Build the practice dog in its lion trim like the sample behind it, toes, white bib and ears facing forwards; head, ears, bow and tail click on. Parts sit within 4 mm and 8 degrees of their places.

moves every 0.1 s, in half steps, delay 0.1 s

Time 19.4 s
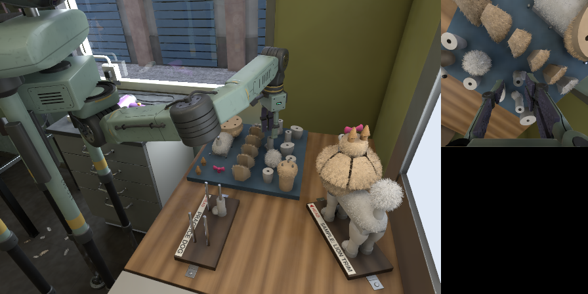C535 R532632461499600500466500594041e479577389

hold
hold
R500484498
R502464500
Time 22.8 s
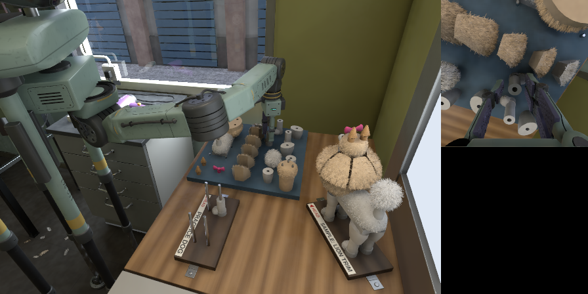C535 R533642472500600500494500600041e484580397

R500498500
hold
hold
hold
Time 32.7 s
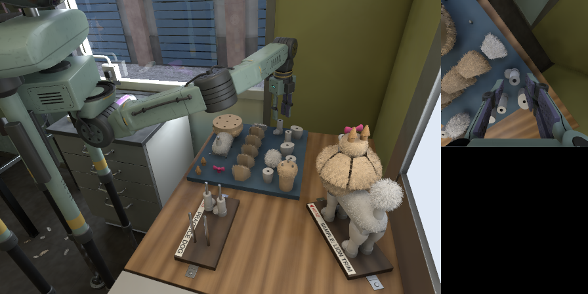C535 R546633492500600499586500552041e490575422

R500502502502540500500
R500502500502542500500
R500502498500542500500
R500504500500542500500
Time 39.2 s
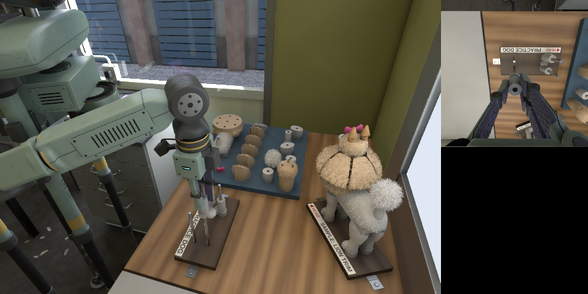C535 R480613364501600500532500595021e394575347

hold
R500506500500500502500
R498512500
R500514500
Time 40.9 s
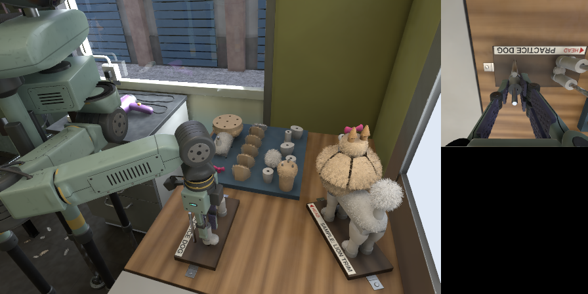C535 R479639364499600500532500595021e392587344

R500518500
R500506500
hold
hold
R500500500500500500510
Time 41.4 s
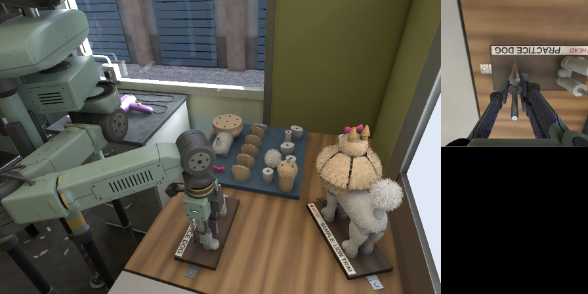C535 R479643364500600500532500595021e392590344

hold
hold
hold
hold
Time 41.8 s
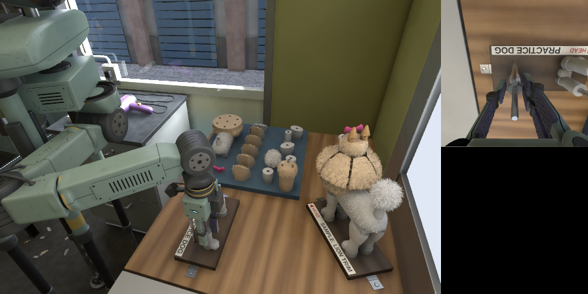C535 R479643364500600500532500595031e392590344

hold
R500480500
R500458500
R500432500
R502412502
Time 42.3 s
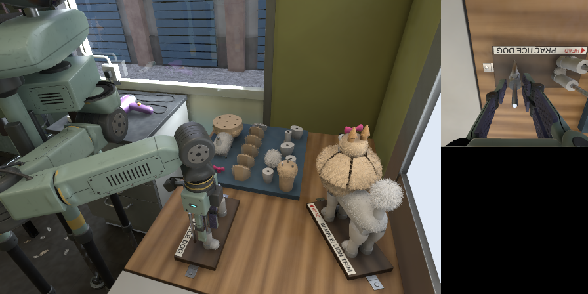C535 R479637364500600500532500595031e392588344

R507404511e515444510
R514410522500500500510e525444511
R531442548e545456509
R546474572500502500500
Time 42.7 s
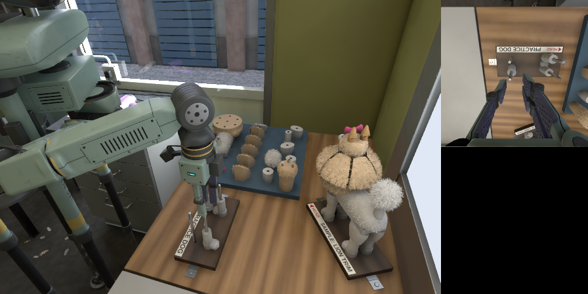C535 R482617368500600500532500595032e395577346

R555500583
R557510585500502500500
R558514587502504500500
R556512587
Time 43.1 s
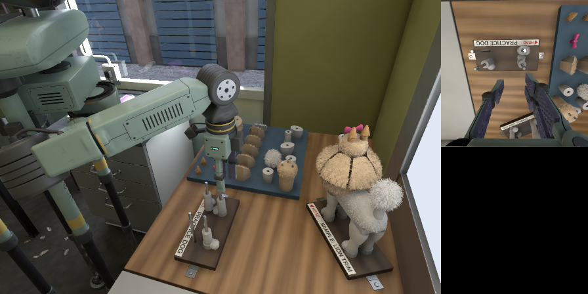C535 R494617386500600499533501594041e411572347

R556512587
R555512585500502498500
R557514585500504498500e584486536
R557514585e582486540
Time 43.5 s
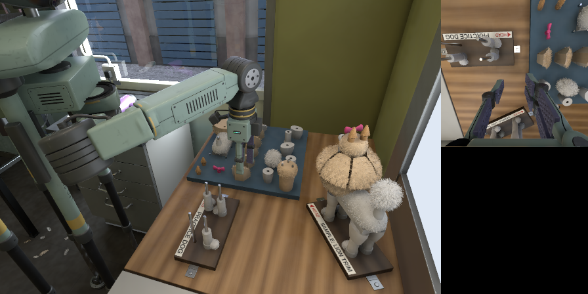C535 R506620405499600500535501594041e431569352

R556512587500502498500
R555512585500502498500
R557514585502502498500
R558514587502502498500
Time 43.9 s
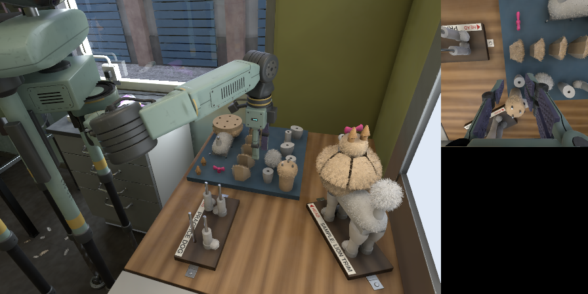C535 R518623423499600500537501593041e449567362

R558512587500502498500
R556512587500502498500
R555512585500504498500
R556514587
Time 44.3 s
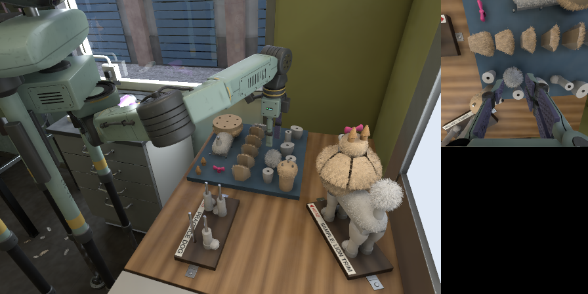C535 R531625442499600500539500592041e466568376

R557514585500502498500
R557512585
R553512581500502498500
R550514574500502498500
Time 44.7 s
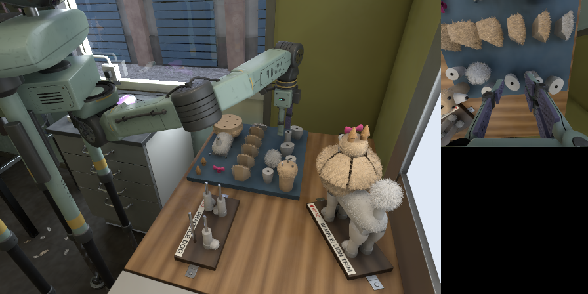C535 R543628461499600500540501591041e480571394

R534518550
R521522529502502498500
R509514509
hold
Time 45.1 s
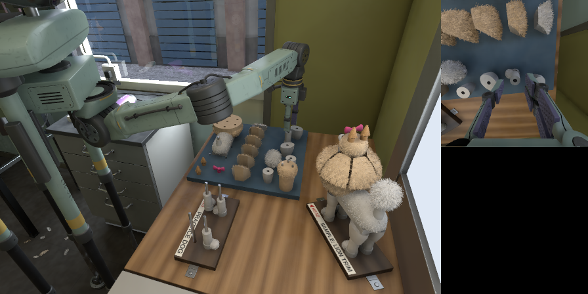C535 R550632471500600500542500591041e486575407

hold
hold
R502520498500496500500
R502540498500494500500
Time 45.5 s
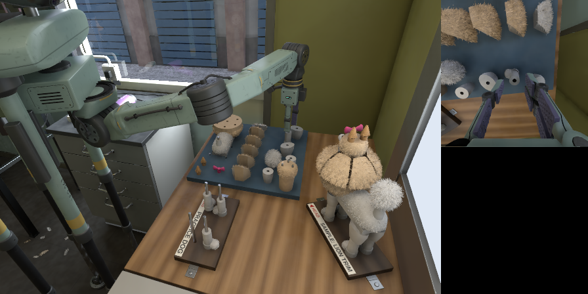C535 R550632471500600500542500591041e486575407

R500548498
R500542498500498500500
R500524500
hold
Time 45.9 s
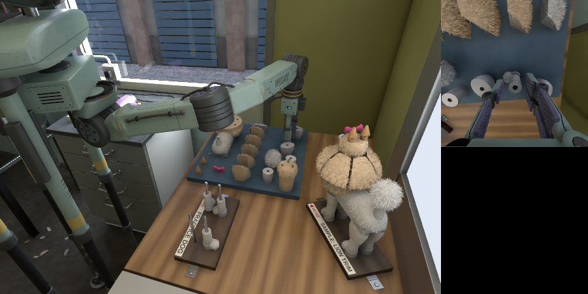C535 R550642471500600500539500592041e487579406

R500500500
R500498500500500500478
hold
hold
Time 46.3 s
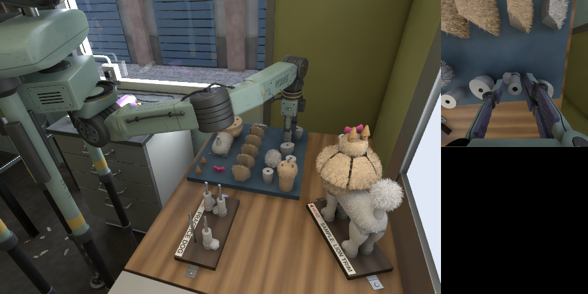C535 R550642471500600500539500592037e487580406

hold
hold
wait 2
R500500500500500500497
hold
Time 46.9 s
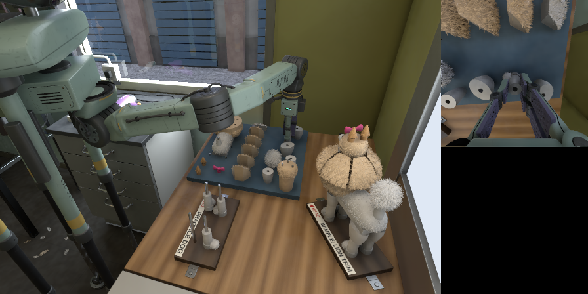C535 R550642471500600500539500592021e487580406

hold
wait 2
R500480500
R500458500
R498444498500502500500
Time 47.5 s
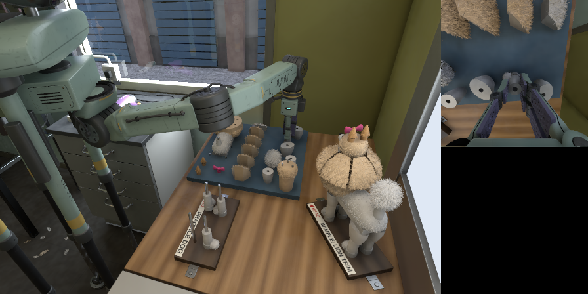C535 R550641471500600500539500592021e487579406

R495442491498506500500
R490452485498512500500
R481462476500520500500
R467470456500538500500e469466452
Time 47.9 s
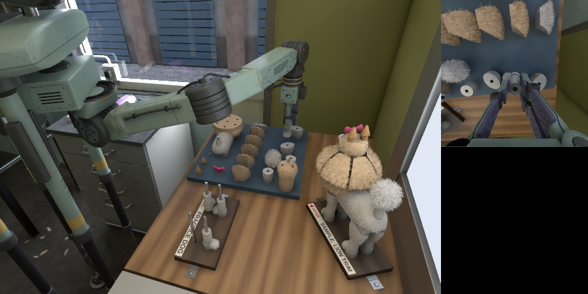C535 R549629469500600500543500590021e485573405

R453474436500554500500e457466433
R444476427500562502500e455486420
R442478423502564502500e451492418
R442482423502564502500e449496422
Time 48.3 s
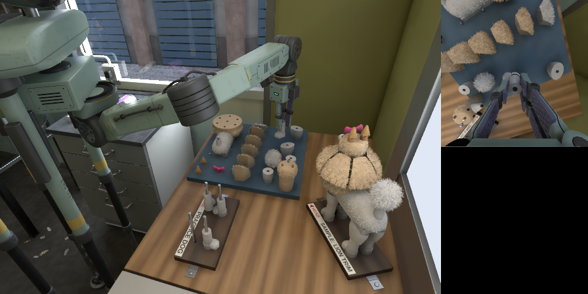C535 R539623457501600500573500569021e477568392

R441480421500568502500e444502423
R440482423500566502500e440494431
R441484421500566502500e437500432
R441484421500566502500e435508434
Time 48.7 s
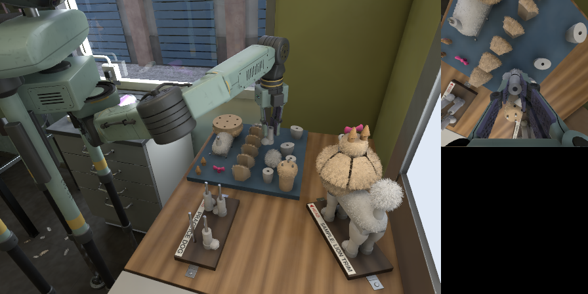C535 R527619440500600500596500527021e464567375

R442486423500566502500e430500442
R441486421500568502500
R441484421500568502500
R440484423500566502500e416496456
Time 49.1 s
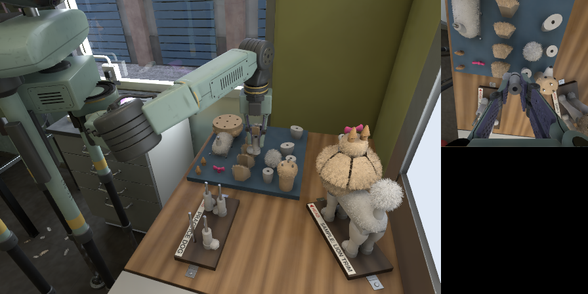C535 R514615424500600500597500477021e448566362

R442484425500564502500e422512459
R444486423500564502500e418506464
R443486421500566502500
R440488423500564502500
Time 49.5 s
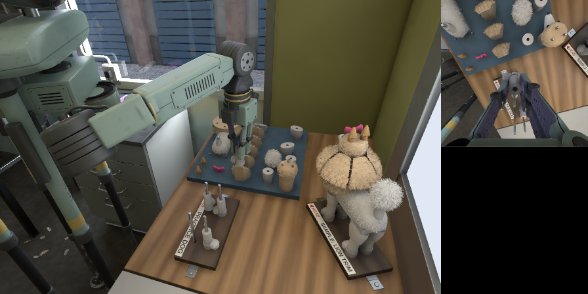C535 R501612407500600500575500433021e429566353

R442492423500564500500
R442494423500564500500e415518482
R440496423500566502500e419524485
R440498423500566502500
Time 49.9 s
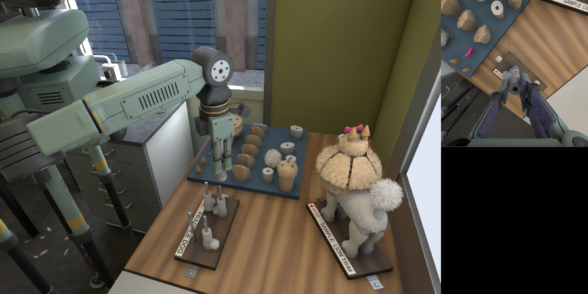C535 R488610390501600501535500406021e409565350

R442498423500566502500
R448498430500560502500
R453502436500554502500
R467512456498536500500
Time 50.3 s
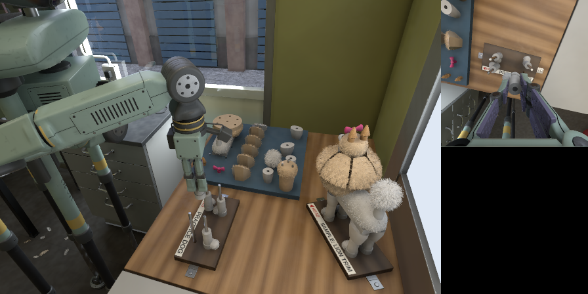C535 R476610374500600501487501401021e390566350

R483522476498520500500
R495518491
R498508498
hold
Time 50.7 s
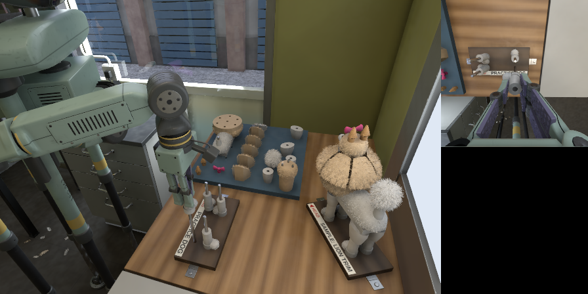C535 R471613368500600501469501405021e383567351

hold
R502506500
R500512500
R500514500
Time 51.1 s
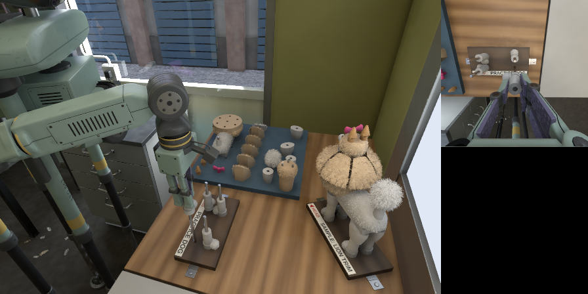C535 R471614368500600500469500405021e383567351

R500512500
hold
R500502500
hold
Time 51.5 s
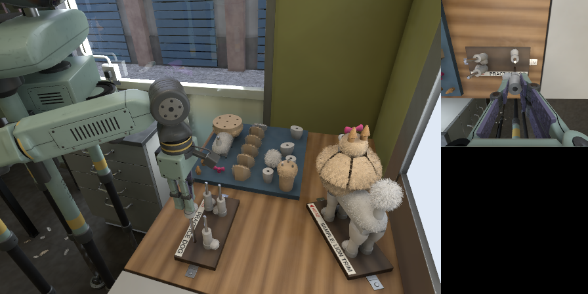C535 R471616368500600500469500405021e383568351

hold
R500520500
R500542500
R500564500
R500576500
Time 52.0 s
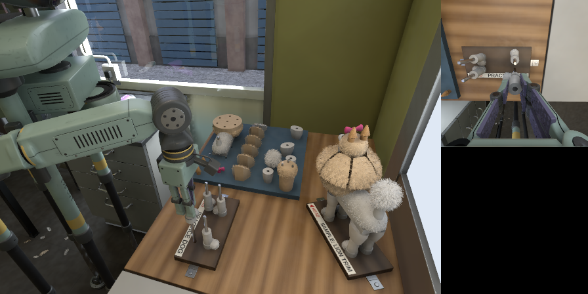C535 R471622367500600500469500405021e383570350

R500582502
R500576500
R500558500
R500540500
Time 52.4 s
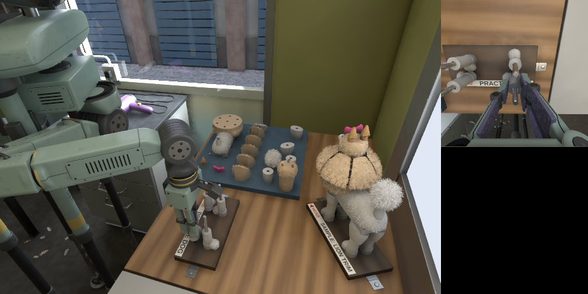C535 R471639367500600500469500405021e382578348

R500520500
hold
hold
R500502500500502500510
hold
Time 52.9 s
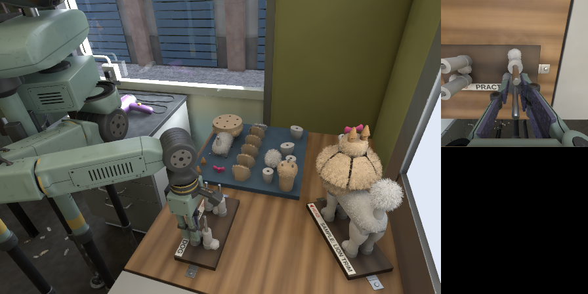C535 R471643368500600500469500405021e383580347

hold
hold
hold
hold
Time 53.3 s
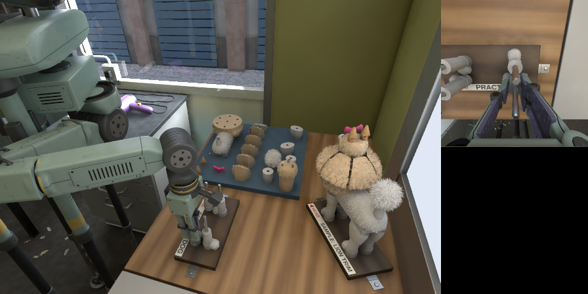C535 R471643368500600500468500405022e382580347

hold
hold
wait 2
R511498495500500502503
R521498492
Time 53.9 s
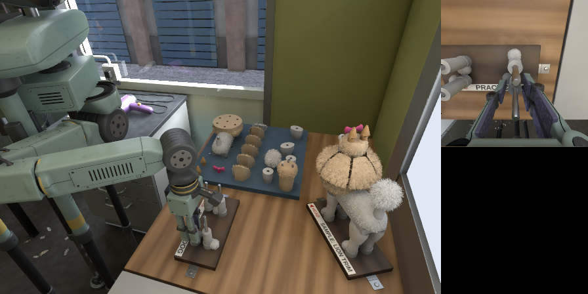C535 R471643368500600500468500405031e383580347

R529500491
R529500489
R527498491
R523498491
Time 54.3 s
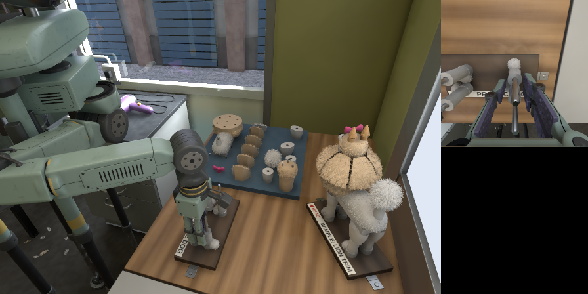C535 R476643366499600500468500405034e388580346

R515500496
hold
R500500500
R500500500498500500484
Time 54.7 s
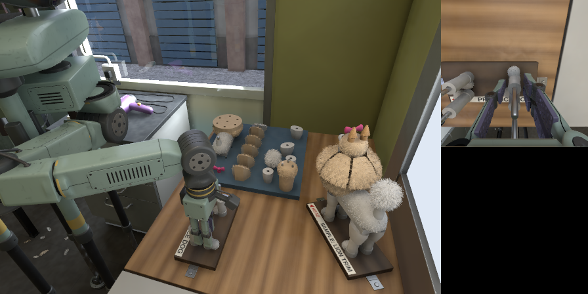C535 R479643364499600500468500405034e392580346

hold
hold
hold
hold
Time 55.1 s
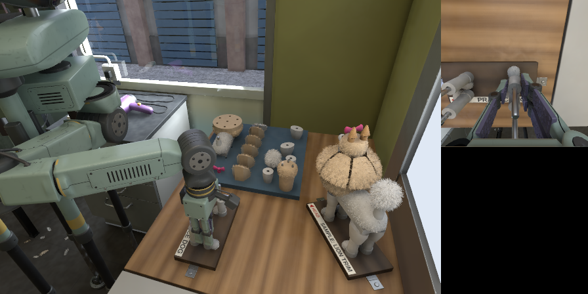C535 R480643364499600499468499405022e392579346

hold
R500500500500498500500
R500500500500494500500
R500500500500488500500
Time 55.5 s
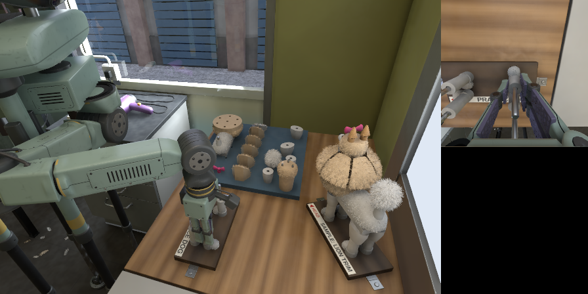C535 R479643364499600499469499405021e392579346

R500500500500484500500
R500500500500484500500
R500500500502482500500
R500500500502482500500
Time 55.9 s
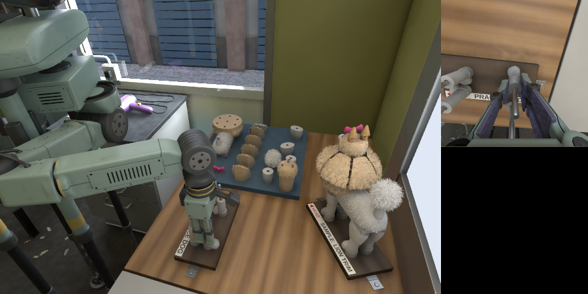C535 R479643364499600499480499402021e392580345

R500500500500484500500
R500500500500482500500
R500500500500482500500
R500500500500482500500
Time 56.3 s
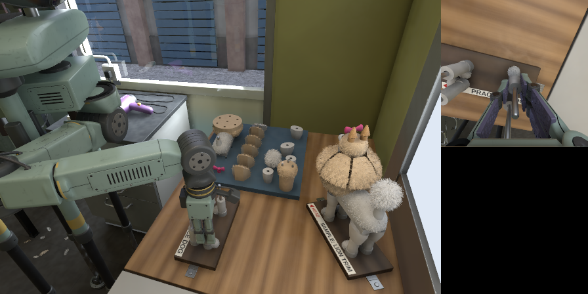C535 R479643364499600500494500400021e392581345

R500500500500484500500
R500500500500482500500
R500500500500482500500
R500500500500482500500
